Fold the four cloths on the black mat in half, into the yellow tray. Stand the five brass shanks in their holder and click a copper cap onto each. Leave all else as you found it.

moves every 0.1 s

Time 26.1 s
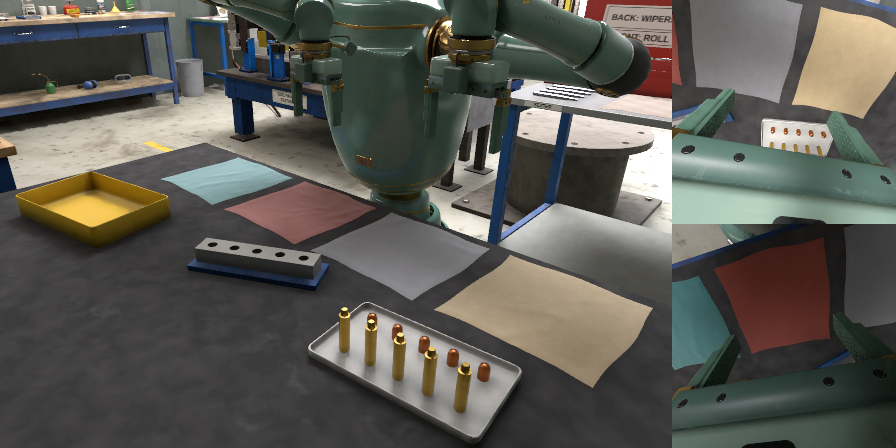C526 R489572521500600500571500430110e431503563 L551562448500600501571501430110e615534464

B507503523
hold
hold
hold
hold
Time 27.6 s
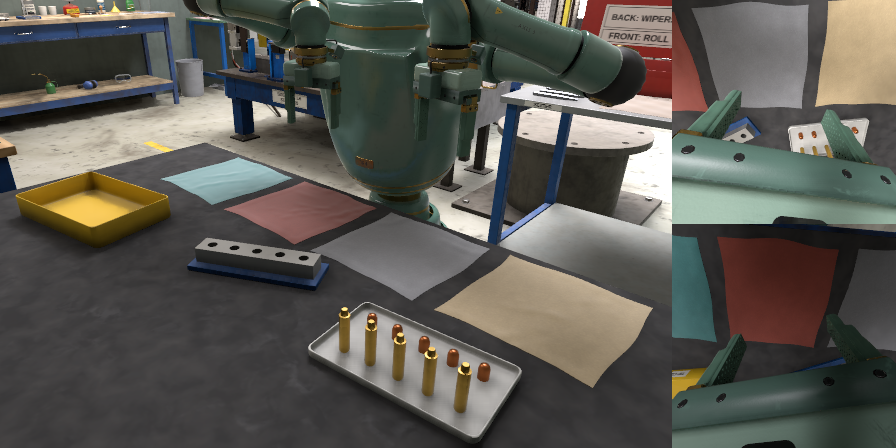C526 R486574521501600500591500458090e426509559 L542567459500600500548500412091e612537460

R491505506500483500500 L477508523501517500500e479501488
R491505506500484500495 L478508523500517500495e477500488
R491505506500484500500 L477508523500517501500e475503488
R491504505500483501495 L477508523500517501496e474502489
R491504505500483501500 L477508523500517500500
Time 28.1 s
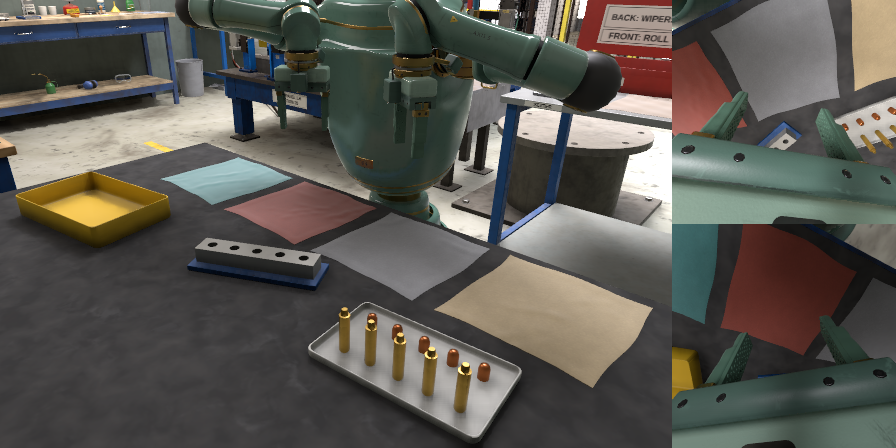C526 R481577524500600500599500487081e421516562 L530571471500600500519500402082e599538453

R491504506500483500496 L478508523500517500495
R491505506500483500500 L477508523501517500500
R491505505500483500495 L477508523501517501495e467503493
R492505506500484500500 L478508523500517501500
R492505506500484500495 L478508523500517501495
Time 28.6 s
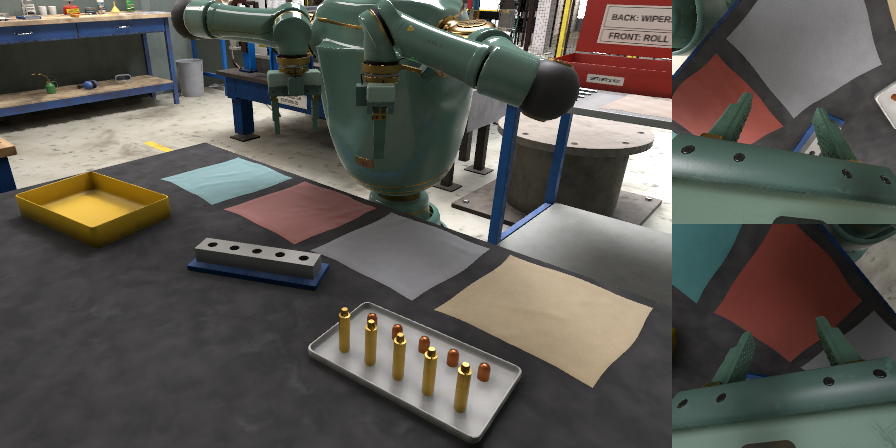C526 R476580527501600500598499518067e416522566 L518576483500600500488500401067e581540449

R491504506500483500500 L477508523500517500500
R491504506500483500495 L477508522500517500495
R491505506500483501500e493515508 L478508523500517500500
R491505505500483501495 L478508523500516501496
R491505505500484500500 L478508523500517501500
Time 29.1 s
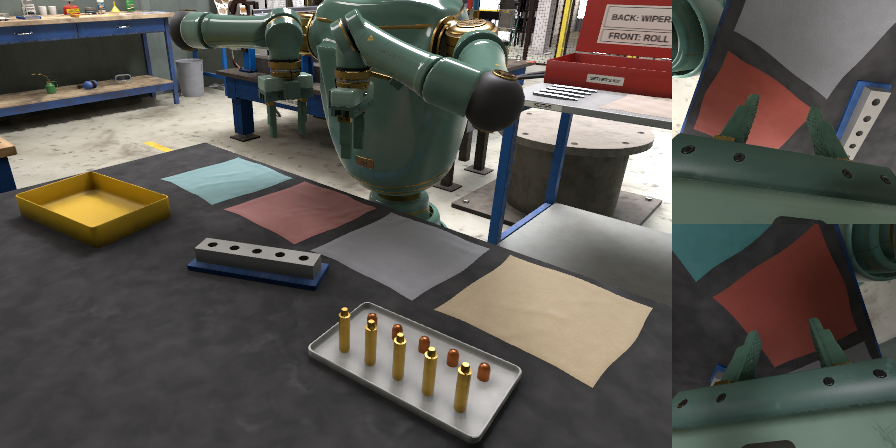C526 R471582530500600500588500547057e413529570 L506581495500600500458500409058e561545449

R491505506500484500495 L477508522500517501494e466506507
R491506506499483500500 L477510523500517500500e465508509
R492510505499483500494 L478514522500516500494
R493520505500486500500 L481523519500514500500
R495529503500489501497 L486532515500511501497
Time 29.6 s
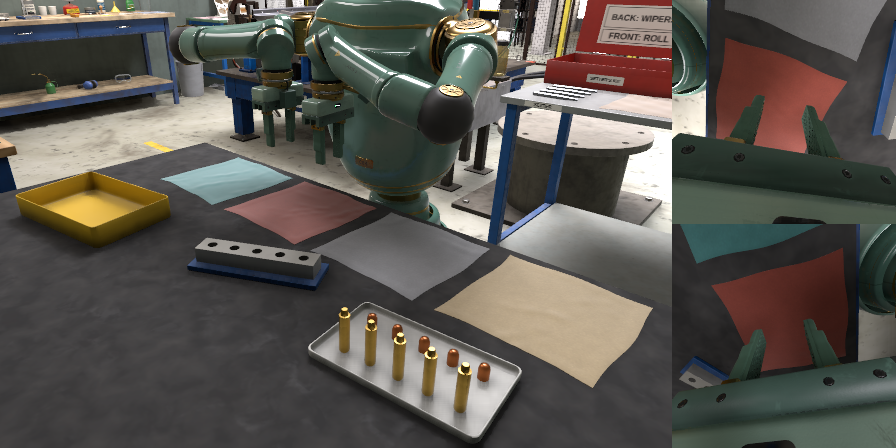C526 R467589533501600500571500570043e410538576 L495589506501600500434500425043e544552454

R497534502500494501500 L493536509500507501500e498540513
R499533501500498500500 L498534503e506538511
R500524500 L501525500
R501515500 L501515500
R501506501 L501507500500500500500
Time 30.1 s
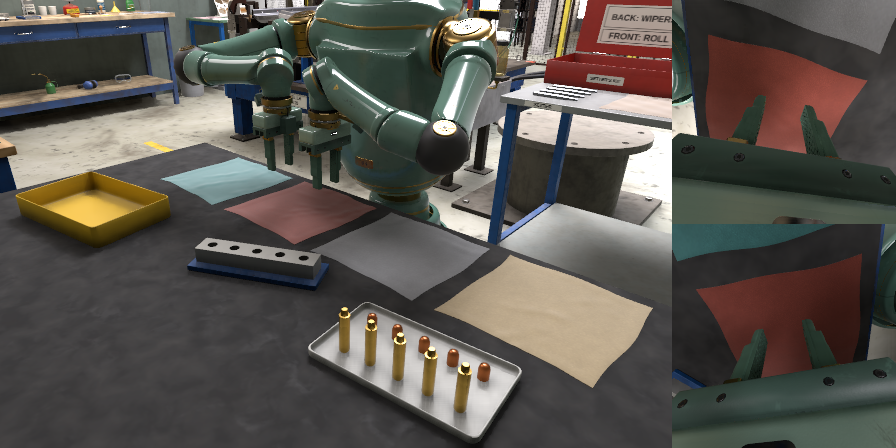C526 R466602533500600500569500573043e410550578 L494602507500600500431500427043e545567459

hold
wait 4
R501499500
L500498500
hold
hold
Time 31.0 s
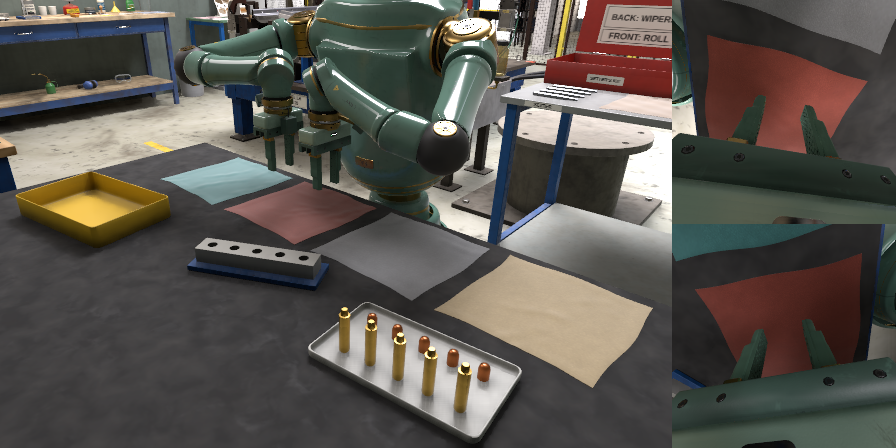C526 R467602533500600500569500573043e410550578 L494602507500600500431500427043e545567459

L501500501
R500500500
R500503500 L500503501
R500506500 L500507500
R499513501e502514504 L499513500
R499519500500500500497e503519506 L499518500500500500497
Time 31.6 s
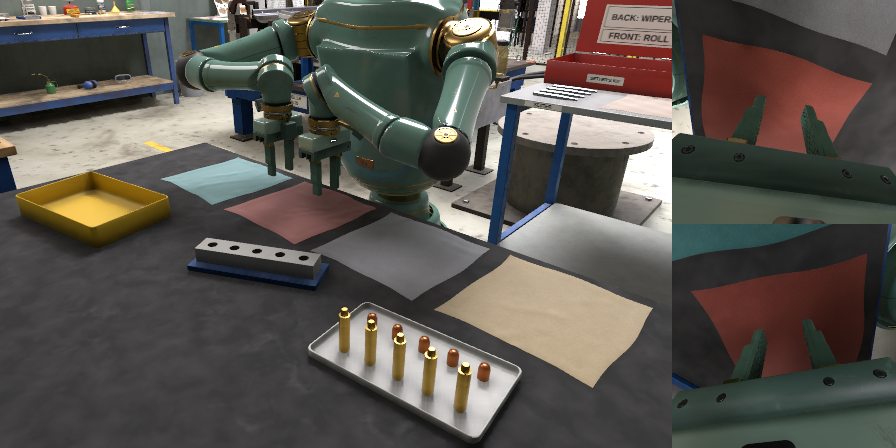C526 R466607533500600500569499573043e411553578 L494607507500600500431500427042e546570460

R499524500e504522507 L499523500
R499526501 L498526500
R499526501 L498525500e509526514
R498522500 L498521501
R499516501 L499515500
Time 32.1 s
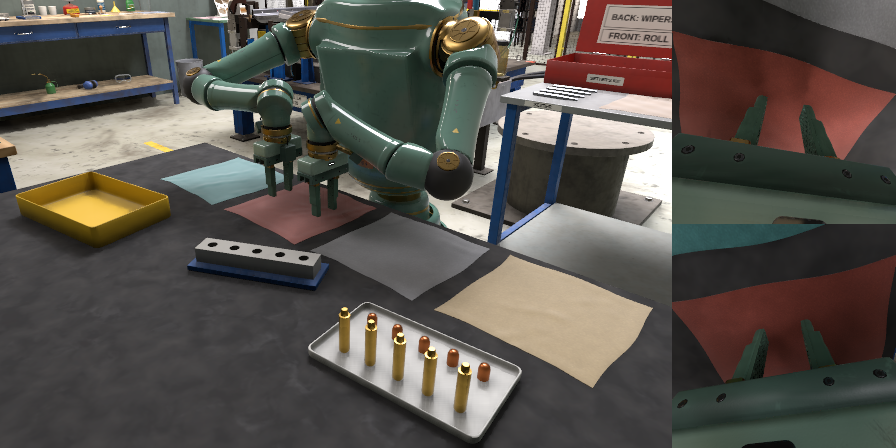C526 R465619533500600501568499573040e413564582 L492619507501600500431501427040e550582466

R499509501 L500509500
R500504500 L500504500
L500501500
hold
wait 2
R500501500 L501501500
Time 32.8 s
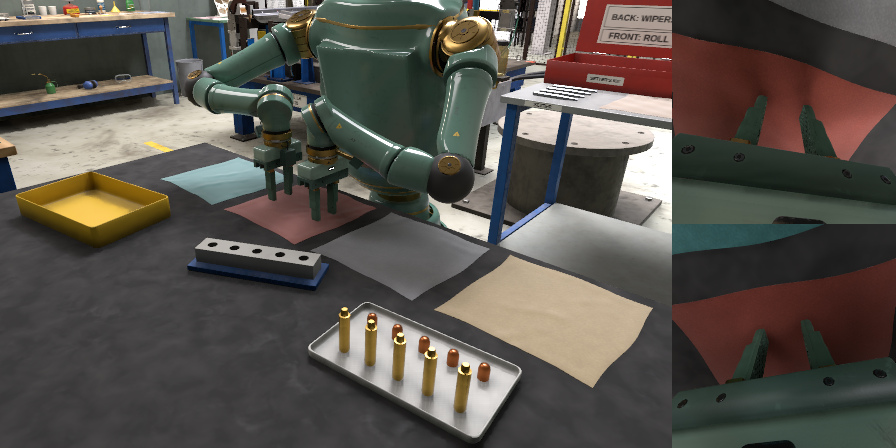C526 R465621533500600500568500573040e414566583 L492621507500600500431500427040e551584468

R500502500 L501502500
R500502501 L500503501
R500502501 L500503501
R500502500 L500502500
R501502500 L500502500
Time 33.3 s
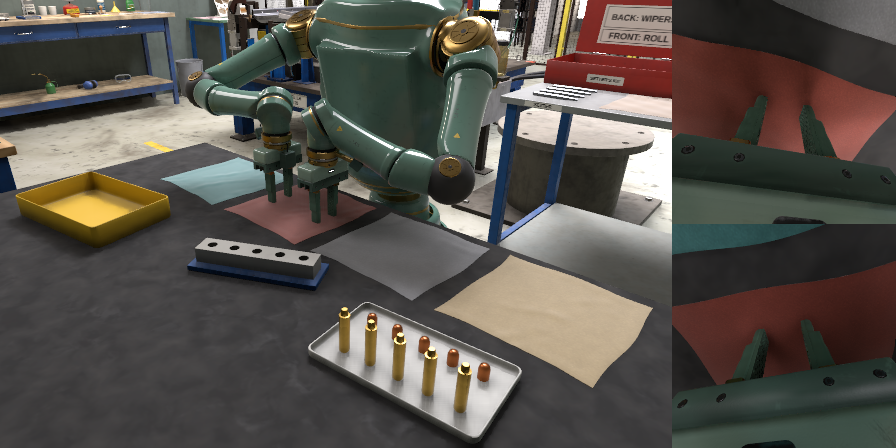C526 R465622533500600500568500573040e414567583 L492622507500600500431500427040e552585468

R501502500 L500503500
R500503500
R500503500 L501502500
R500502500
R500503500
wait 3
R500502500
hold
hold
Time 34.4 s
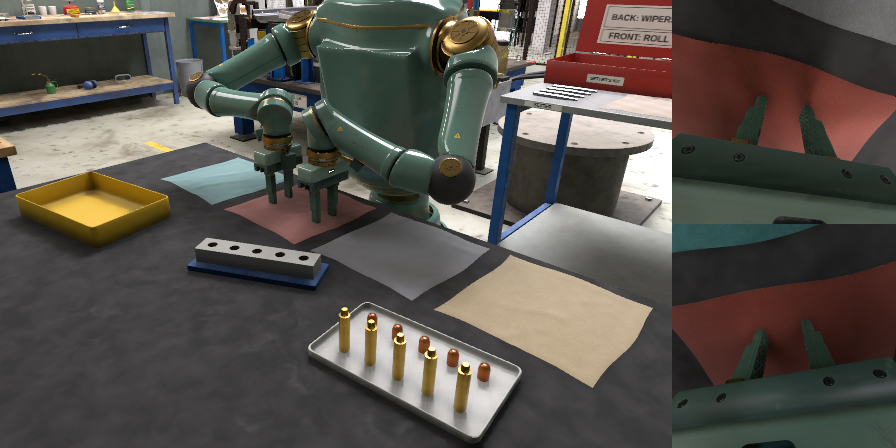C526 R466623533500600500568500573040e414567583 L492622507500600500431500427040e552585468

R500502500499500500496 L500502500500500500496
hold
hold
hold
L501503500
hold
L501502500
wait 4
L500503500
hold
hold
L500502500
hold
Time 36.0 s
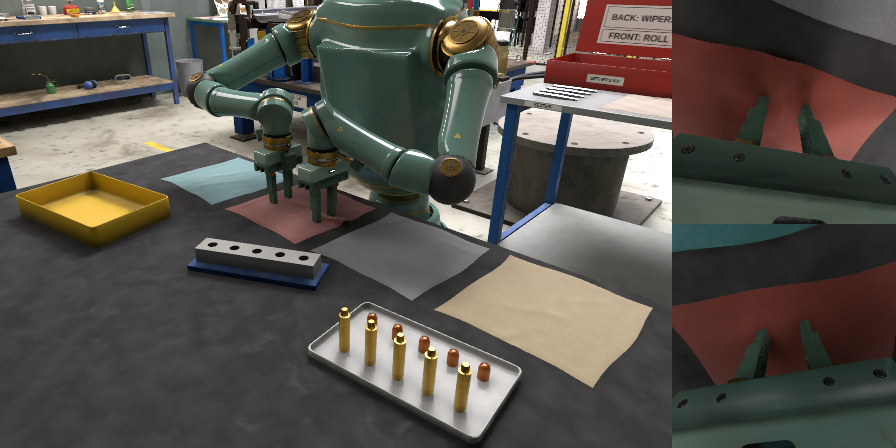C526 R466623533500600500568500573036e414567584 L492622507500600500431500427036e552585469

hold
hold
hold
hold
L501503500
hold
L500502500
hold
hold
hold
hold
L501503500
hold
L500502500
hold
hold
hold
hold
L501503500
hold
L500502500
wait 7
L501503500
hold
L500502500
R499503500
hold
R500502500500500501497
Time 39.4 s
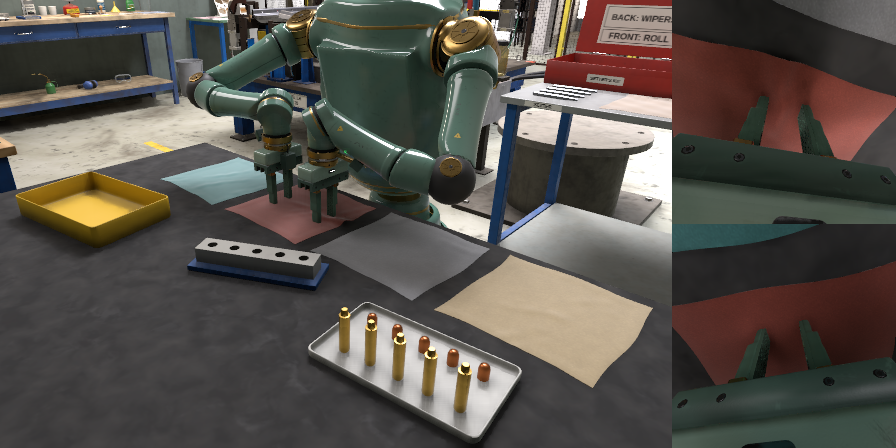C526 R466623533501600500568500573036e414567584 L492622507500600500431500427036e552585468

R500502500500500501495 L500502500500500500495
hold
R499502500500500500497 L501503500
hold
R499502500500500500497 L501502500500500500495
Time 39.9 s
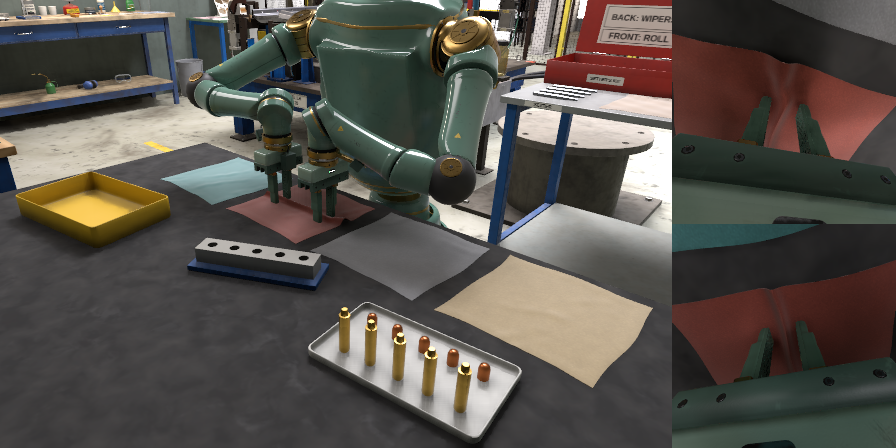C526 R466623533500600500568500573028e414567583 L492622507500600501431500427031e552585468

hold
L500502500
hold
hold
L500503500
hold
hold
L500502500
R500503500
hold
R500502501
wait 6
L500503500
hold
L500502500
R500503500
hold
hold
R500502500
hold
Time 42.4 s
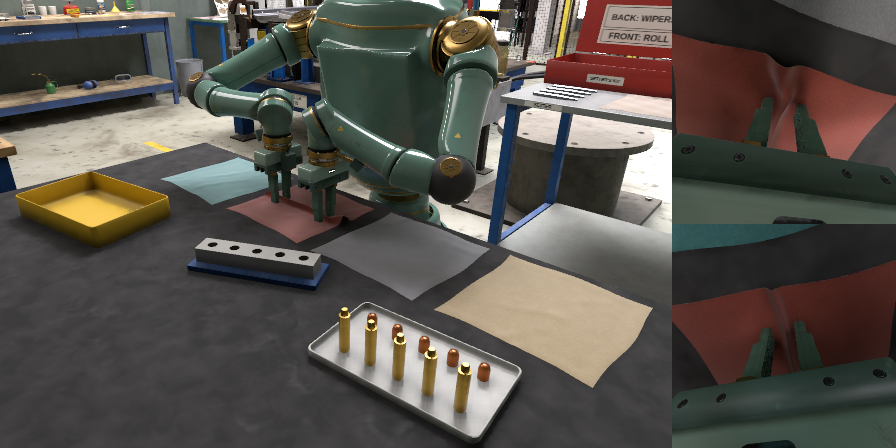C526 R466623533500600500568500573026e414567583 L492622507500600501431500427026e552585468

hold
hold
hold
hold
hold
L500503500
hold
L500502500
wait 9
L500503500
hold
L500502500
hold
hold
hold
hold
R500502500500501500495 L500502500500500500495
hold
hold
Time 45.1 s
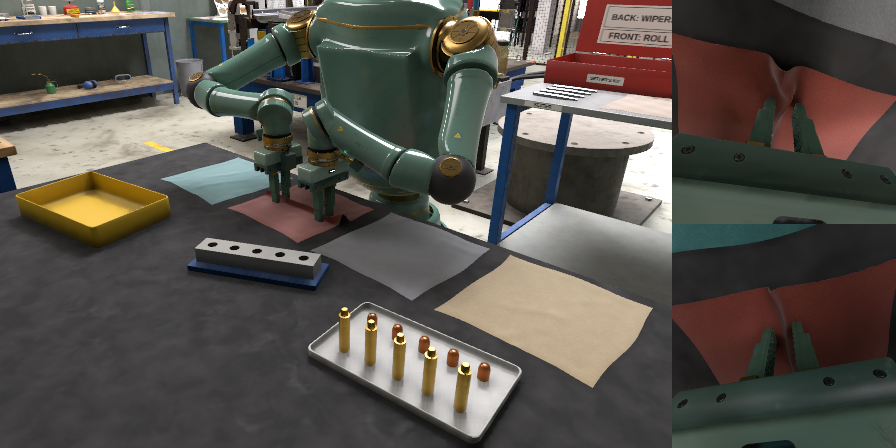C526 R466623533500600500569500573021e414567583 L492622507500600501431500427021e552585468

L501503500
hold
L500502500
hold
hold
hold
hold
L501503500
hold
L500502500
hold
hold
hold
hold
L501503500
hold
L500502500
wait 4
L500503500
hold
L501502500
hold
hold
hold
L500503500
hold
hold
L500502500
hold
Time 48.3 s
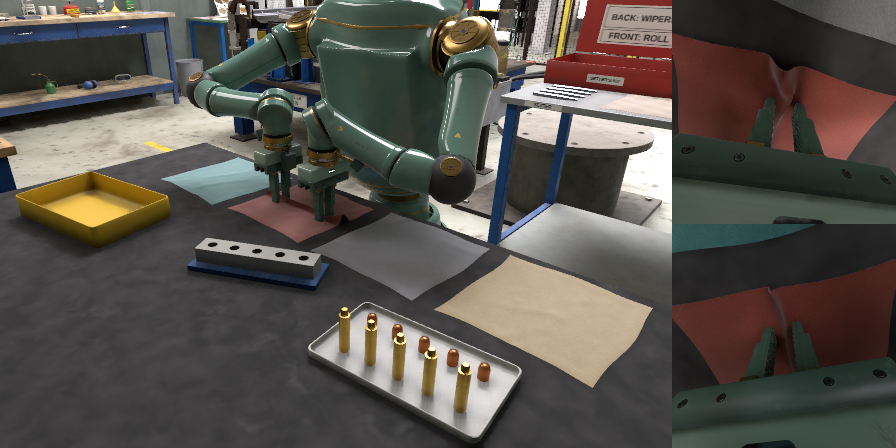C526 R466623533500600500569500573021e414567583 L492622507500600501431500427021e552585468

hold
hold
hold
L500503500
hold
hold
L500502500
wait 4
L500503500
hold
hold
L500502500
R499503500500500500495 L500502500500500500495
hold
R500502501
hold
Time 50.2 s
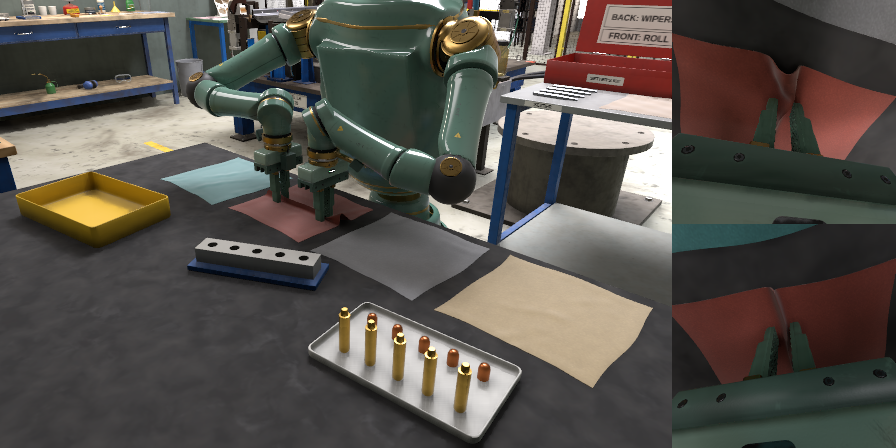C526 R466623533500600500569500573016e414567583 L492622507500600501431500427016e552585468

L501503500
hold
L500502500
hold
hold
hold
L501503500
hold
hold
L500502500
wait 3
L501503500
hold
hold
R500503500 L500502500
hold
hold
R499502501
L500503500
R500502500
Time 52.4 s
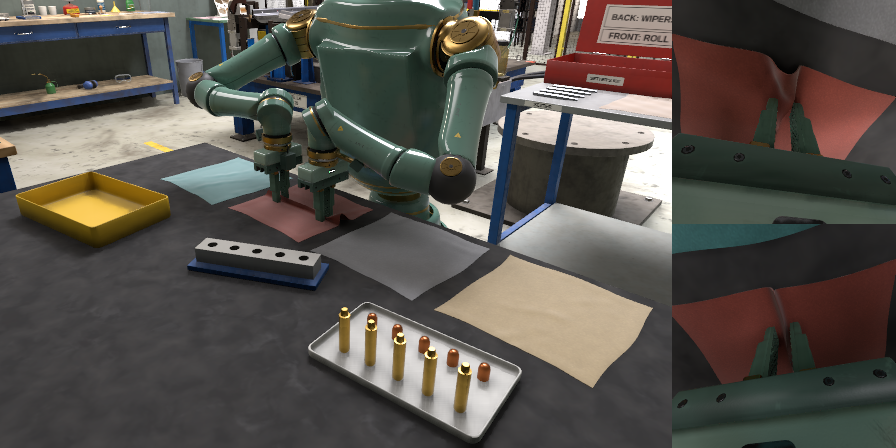C526 R465623533500600500569500573016e414567583 L492622507499600501431500427016e552585468

R500502500 L501502500
hold
hold
hold
L500503500
hold
hold
L500502500
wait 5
R500503500
L501503500
R500502500
L500502500
hold
hold
hold
L500503500
hold
L501502500
hold
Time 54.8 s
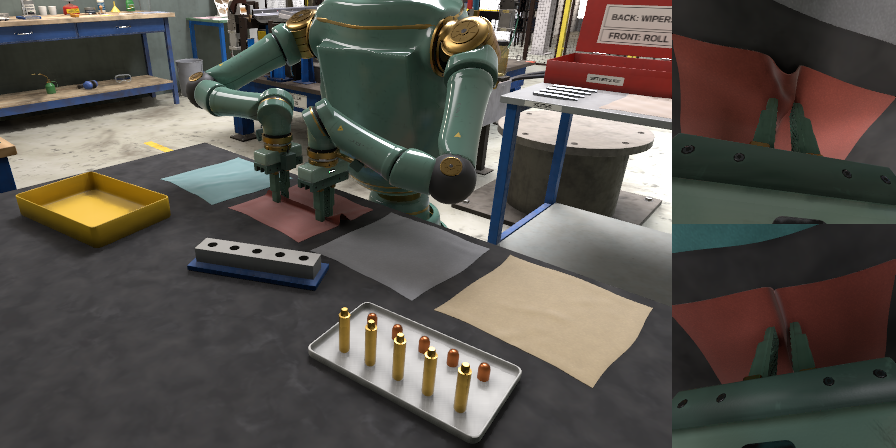C526 R466623533500600500569500573016e414567583 L492622507500600501431500427016e552584468

R500502500499500500495 L500502500499500500495
hold
R500502501500500500500 L500503500
hold
R500502500500500500497 L500502500500500499496
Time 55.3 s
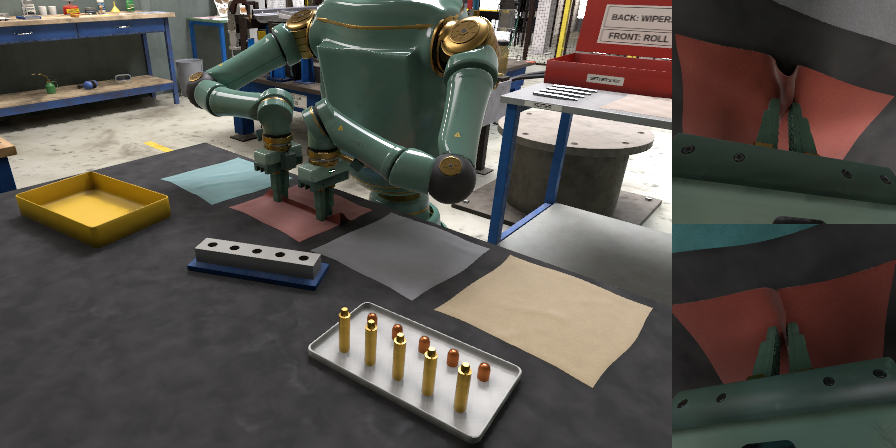C526 R466623533500600500569500573007e414567583 L492622507500600500431500427007e552584468

R500502500500500500504
hold
L501503500
R499503500500500500490
hold
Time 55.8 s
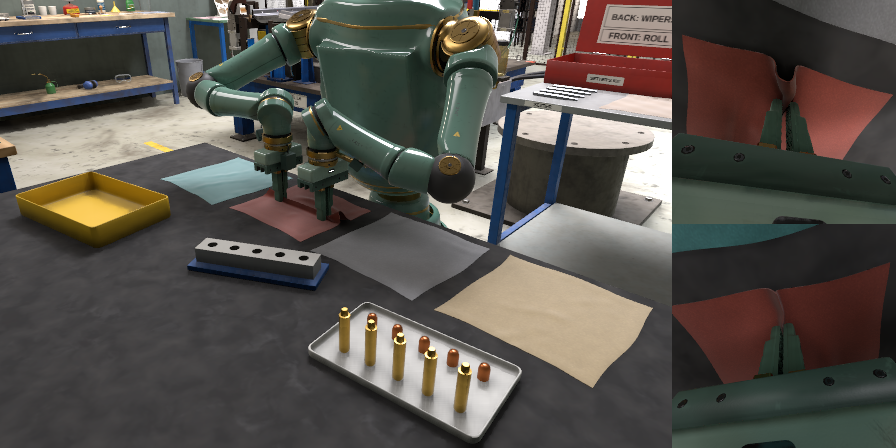C526 R466623533500600500568500573002e414567583 L492622507500600500431500427007e552584468

R499502500
L501502500
hold
hold
L501503500
hold
L501503500500499500500
hold
R500503500
hold
R500502500
hold
L501502500
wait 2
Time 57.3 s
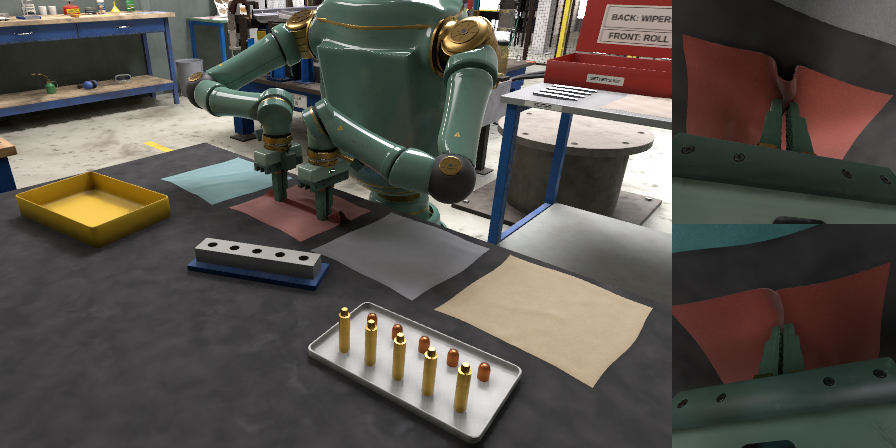C526 R466623533500600500568500573002e414567583 L492622507500600500432500427007e552584468

L500503500
hold
hold
hold
L501502500
hold
hold
L501503500
hold
hold
hold
hold
hold
L501502500
hold
L500503500
hold
hold
hold
R500503500 L501502500
hold
R500502500
L501503500
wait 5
L500502500
hold
L501503500
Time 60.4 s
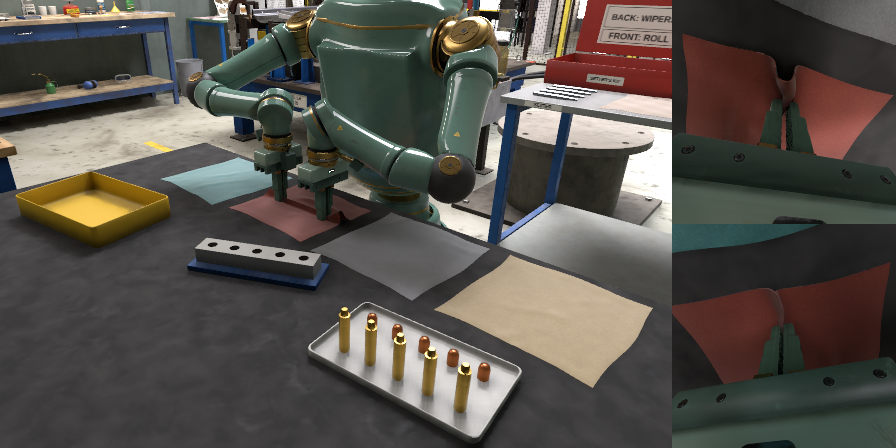C526 R466623533500600500568500573002e414567583 L492622507500600500432500427007e552584468

hold
hold
hold
L501502500
hold
L501503500
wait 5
R500501500 L501502500
R500499500 L501500500
R500495500 L501496500
R500491501 L500492500
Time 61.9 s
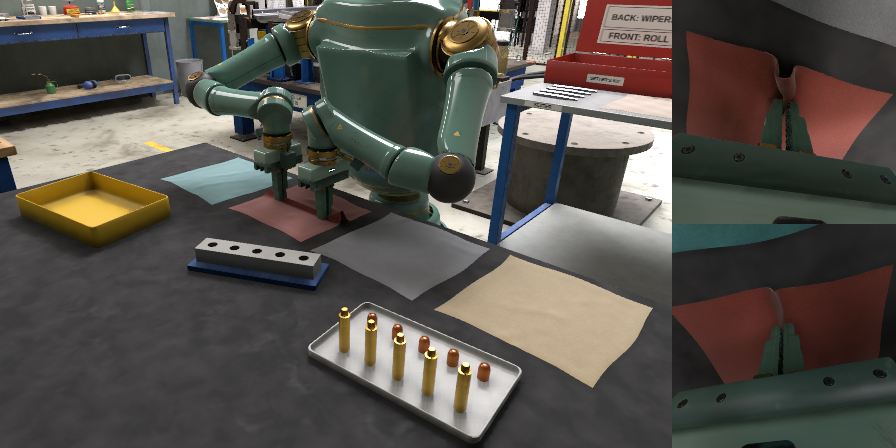C526 R465622533500600500569500573002e414567583 L492621507500600500432500427006e552583467

R500488501 L500488500500500500495
R500487501 L500486501
R500488500 L500487500
R500489500 L500489500
R500492500 L500492500
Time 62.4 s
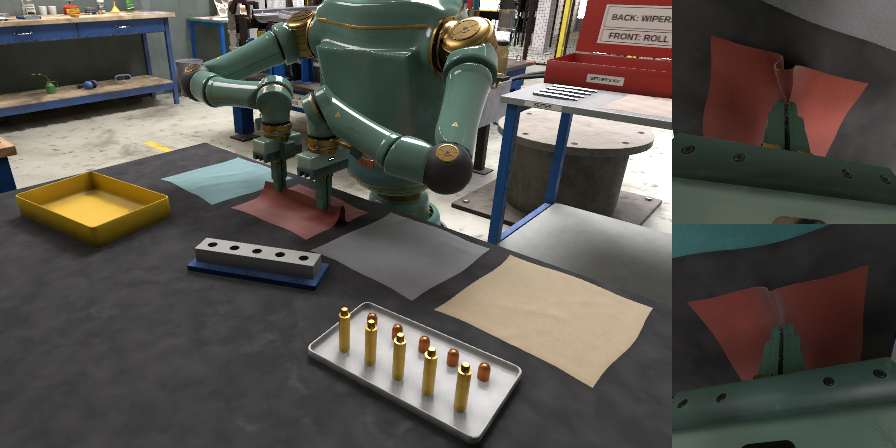C526 R465616533500600500569500573002e412562582 L492615507500600500432500427002e549578464

R501495501 L500495501
R501498501
L501499501
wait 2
L500500500
R500498500 L500498500
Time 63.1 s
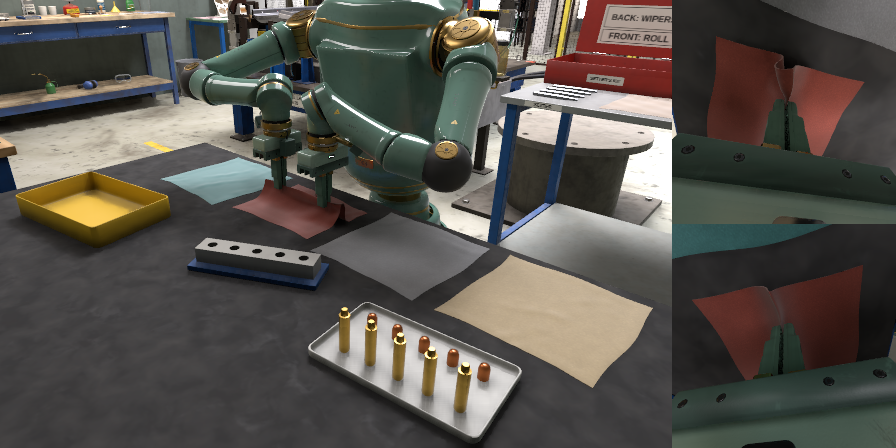C526 R465615533500600500569500573002e412561581 L492614507500600500432500427002e548577463

R500495500 L500495500
R500489501 L500489500
R500482501 L500482500e494487494
R500476501 L500475501e492481492
R501471501 L500470501
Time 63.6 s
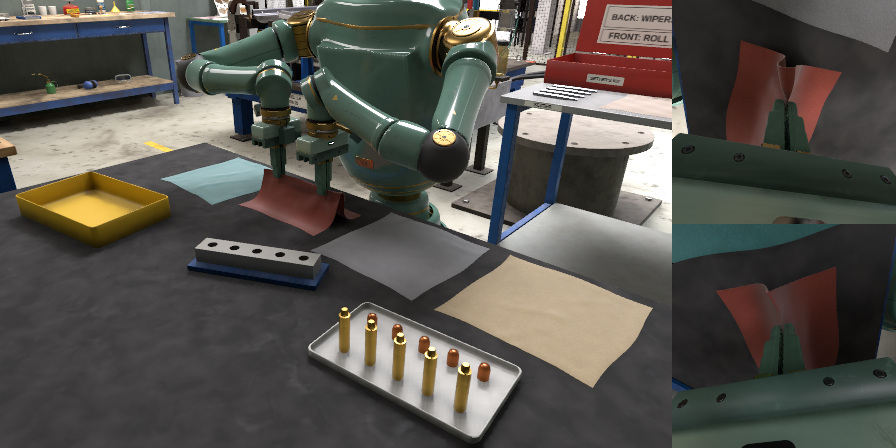C526 R465607533500600500569500573002e411555580 L492605507500600500432500427002e546571461

R501468501 L500467501
R500467500 L500467500
R499467499e498475495 L499467499
R497468497e499476496 L497468496
R493470493e500477497 L493470493501500500500
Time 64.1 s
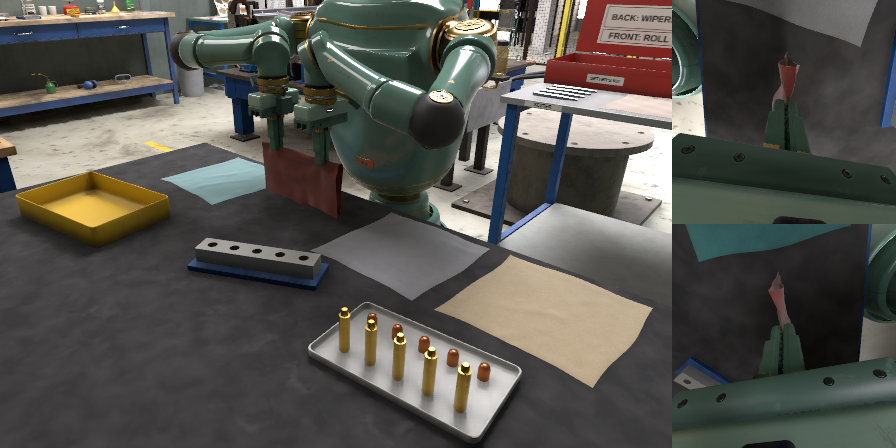C526 R464590532500600500569500573002e409541578 L491588506500600500432500427002e541554456

R488473488e500480499 L488473488
R486477485e500485499 L486477485
R486482485e501489498 L485481485
R488487487500499501500 L488486487e498483498
R492491491 L492491491
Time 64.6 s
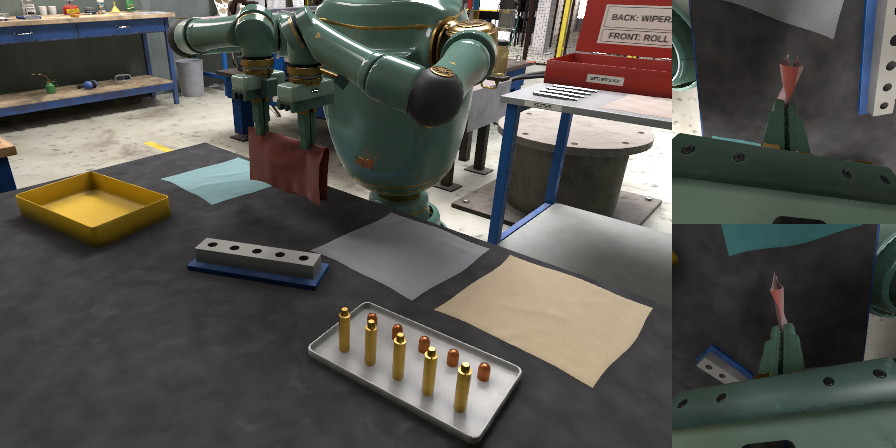C526 R458580525500600500568500573002e409534577 L485579499500600500431501427002e539544455

R495495495 L495495494
R498497498
L500499500
hold
hold
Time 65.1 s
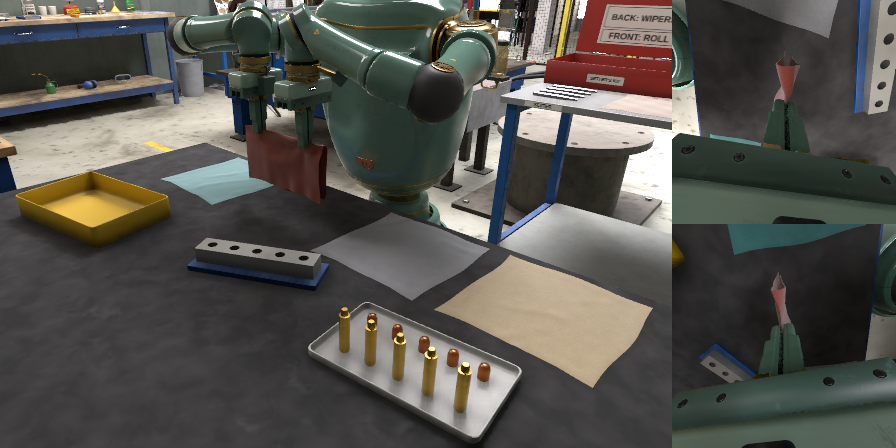C526 R457579524500600500568500573002e409533577 L484578498500600500431500427002e539543454

hold
hold
hold
hold
hold
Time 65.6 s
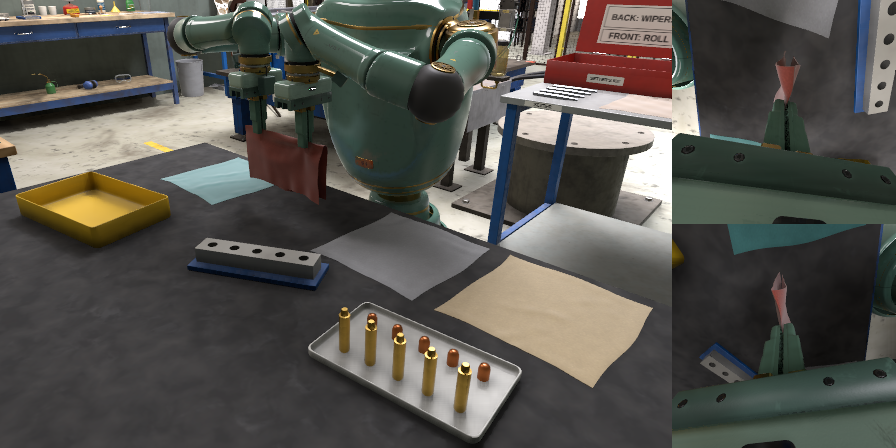C526 R457579524500600500568500573002e409533577 L484578498500600500431500427002e539543454

hold
hold
B500495500
B500486500
R499500502 B500474500
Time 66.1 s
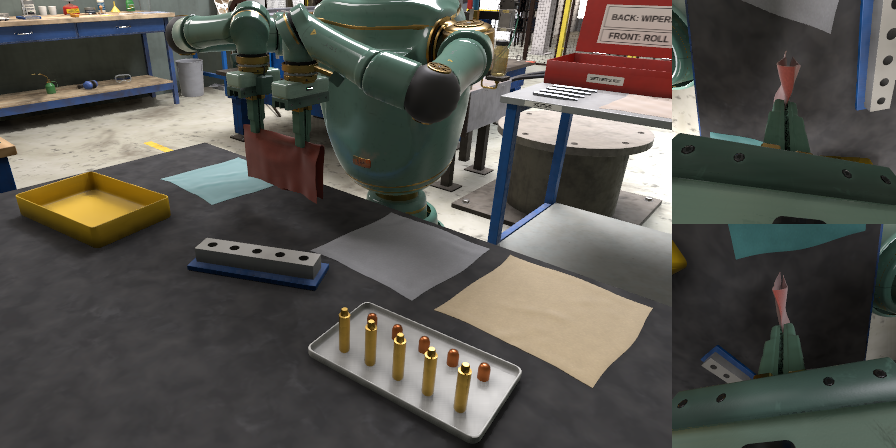C526 R454579526500600500568500573002e407533578 L481578500500600501432500427002e537543456

B501463499
B501454499
B501447499
B500441500
B500437499
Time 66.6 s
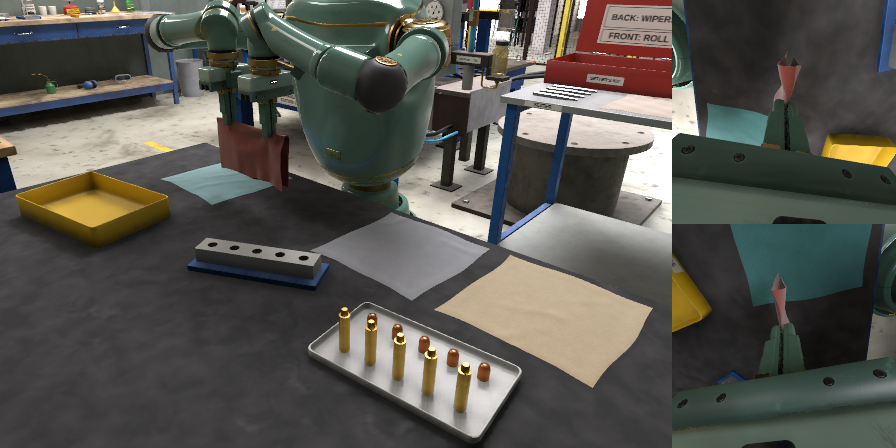C526 R434579545500600500568500573002e389533595 L461578519500600501431500427002e519543472

B501435499
B501436499
B501439499
B501444499
B500451499
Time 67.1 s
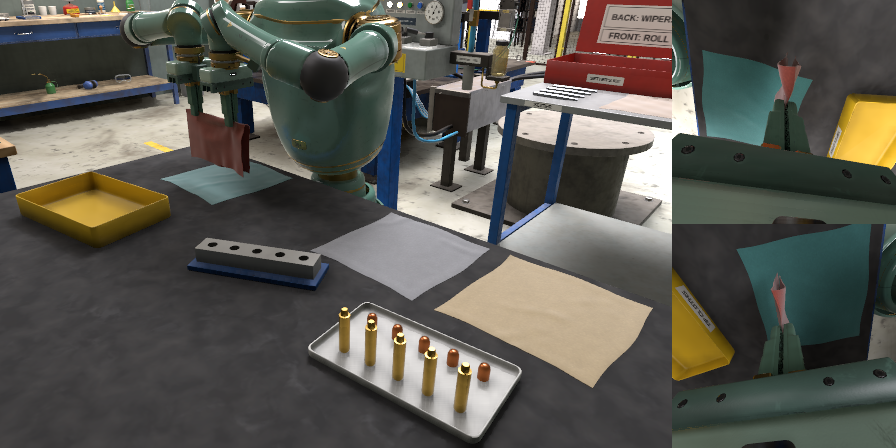C526 R410579566500600500569500573002e365533618 L437578540500600500431500428002e494543494

B500460499
B500470499
B500481500
hold
hold
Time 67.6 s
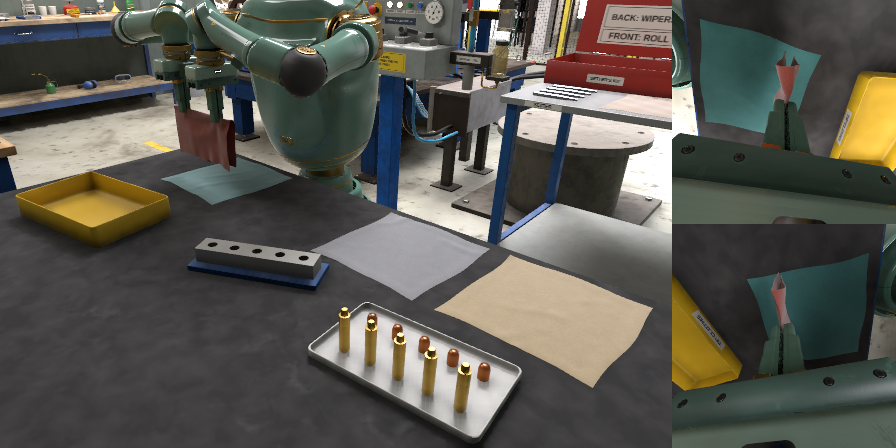C526 R402579574500600500569500573002e355533627 L429578548500600500431500428002e484543504

hold
hold
hold
R498499497 L498499498
R494499493499499501500 L494499494499499501500
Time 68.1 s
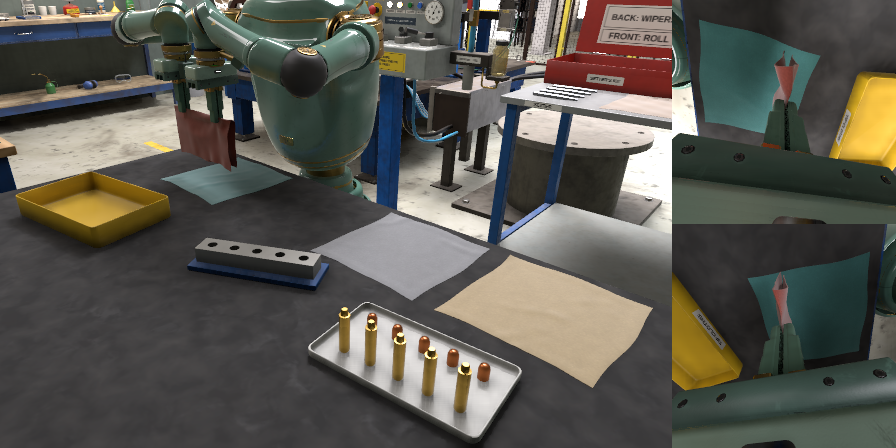C526 R402579573500600500569500573002e355533627 L429578547500600500431500428002e484543504

R487500487497499502500 L488500488497499503500
R481500482495499504500 L482500483495499504500
R476499476494498504500 L478500478494498504500
R473499473494498505500 L475499475494497505500e492507505
R471500471494498505500 L473499474494497505500e491510506
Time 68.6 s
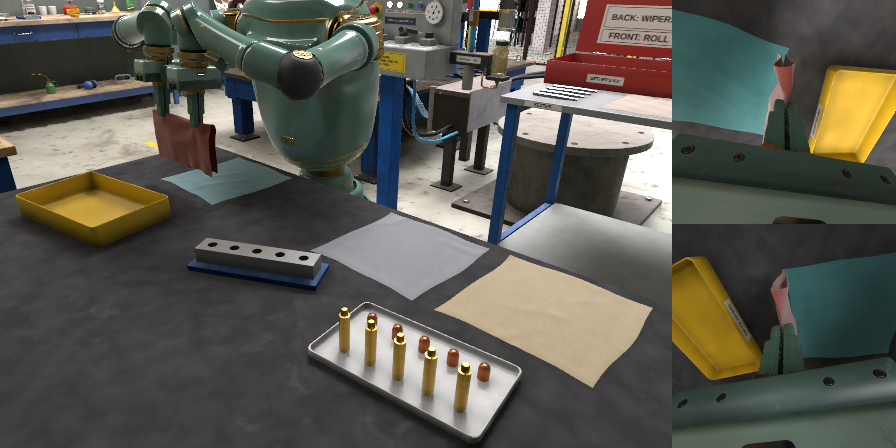C526 R390579562493599492566511574002e356536626 L418578536494599492434490425002e482544505

R470499471493497505500 L473499473493498505500e490510506
R471499471493497505500 L473499474493498506500e490510507
R471499471493498506500 L473499474493498506500e490512508
R471498471493498506500 L473499474493498506500e488512510
R471499471493498505500 L473499473493497506500e487513511
